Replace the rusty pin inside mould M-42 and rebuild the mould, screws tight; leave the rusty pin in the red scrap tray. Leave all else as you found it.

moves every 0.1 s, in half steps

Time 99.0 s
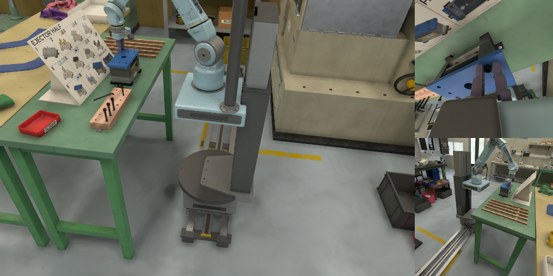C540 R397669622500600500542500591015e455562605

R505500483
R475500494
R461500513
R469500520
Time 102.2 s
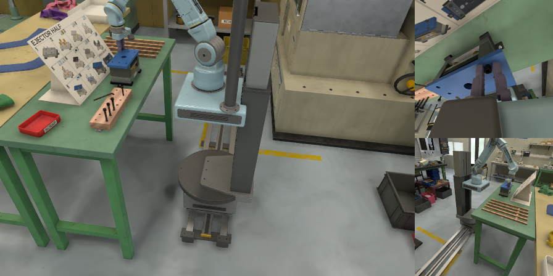C540 R396669622500600501542499591015e454563605

hold
hold
hold
hold
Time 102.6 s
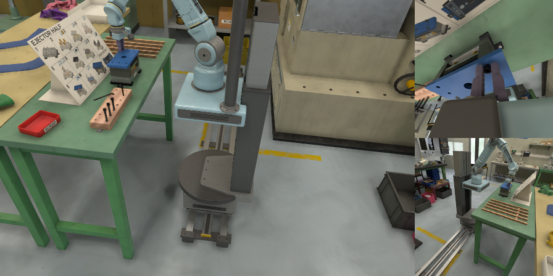C540 R396669622500600501542499591012e454562605

R500500500500498500500e503500509
R500498500500484500500
R500498500500468500500
R501496498500462500500
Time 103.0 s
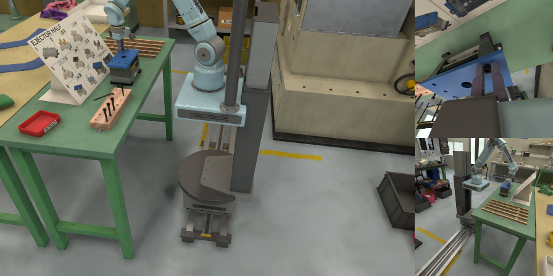C540 R396669622500600501531499595012e455562607

R501496498500464500500
R500498500500478500500
hold
hold
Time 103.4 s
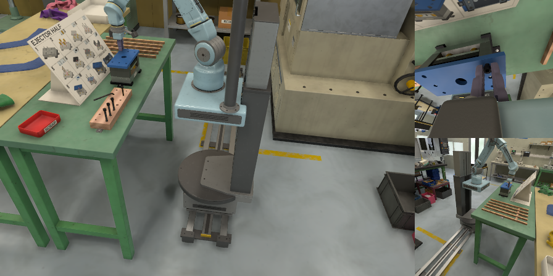C540 R397668622500600501514499599012e456562608

hold
R501474498
R501444498
R502422501
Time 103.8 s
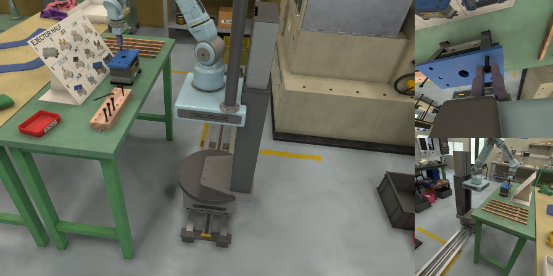C540 R397660622500600501514499599012e459560607

R501414496
R504420474
R508436444
R512468418
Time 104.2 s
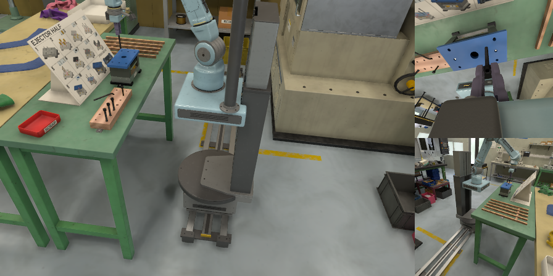C540 R398645613500600501514499599012e467554600

R514494404
R514504396
R514504396
R514504396
